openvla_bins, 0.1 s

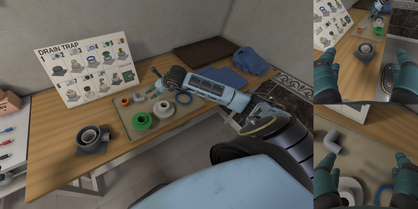R 5 -97 697, -31 4 95, 66 -72 24, 112, tips 19 -66 131, 19 66 131, -19 66 131, -19 -66 131. L -430 130 329, 60 -22 77, 73 53 -42, 112, tips 19 66 131, 19 -66 131, -19 -66 131, -19 66 131. Base. Head -32 52. Camera 1388, 0 -62 -78

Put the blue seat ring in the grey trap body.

142 128 129 131 125 138 255 128 128 128 128 128 128 128 128 128 128 128 128 128 128 128 128 128 128 255 128 128 128 128 128 128 128 128 128 128 128 128 128 128 128 128 128
